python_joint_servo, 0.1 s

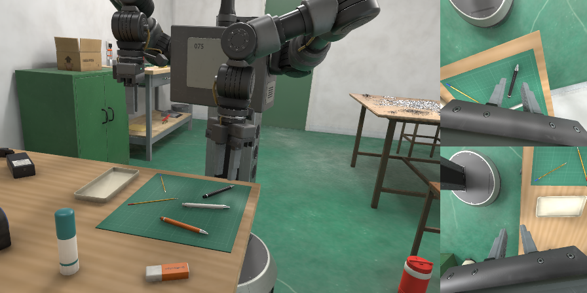R joints 132 11 -124 116 -50 27 -101, 450 -107 153, 0 0 -100, 92 39 0, 28. L joints 113 25 -121 111 -61 8 150, 509 194 48, 7 -3 -100, 39 92 0, 32. Torso joints 623. Camera 1163 423 321, -89 -34 -29, -37 93 6
right.servo_j([2.312, 0.197, -2.165, 2.031, -0.880, 0.476, -1.761])
right.gripper.move(0.028)
left.servo_j([1.968, 0.445, -2.118, 1.940, -1.067, 0.143, 2.619])
left.gripper.move(0.032)
torso.move(0.623)

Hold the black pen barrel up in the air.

right.servo_j([2.312, 0.196, -2.164, 2.029, -0.880, 0.479, -1.762])
